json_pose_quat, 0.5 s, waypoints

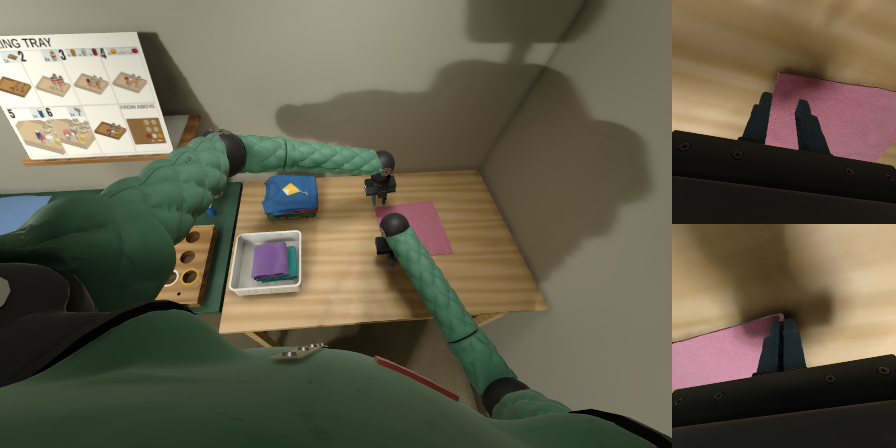R 596 -83 804, 4 -12 -99, -28 95 -13, 2. L 807 -2 848, 3 -8 -100, 34 -94 9, 28. Base. Camera 134 16 1678, 53 13 -84, 23 -97 0
{"right": {"position": [0.596, -0.083, 0.804], "rotation": [0.009, -0.145, 0.987, -0.062], "gripper": 0.002}, "left": {"position": [0.807, -0.002, 0.848], "rotation": [0.044, 0.984, 0.174, 0.006], "gripper": 0.028}, "base": [0.000, 0.000, 0.000]}

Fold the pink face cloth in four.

{"right": {"position": [0.596, -0.084, 0.804], "rotation": [0.009, -0.146, 0.987, -0.063], "gripper": 0.001}, "left": {"position": [0.807, -0.001, 0.838]}}
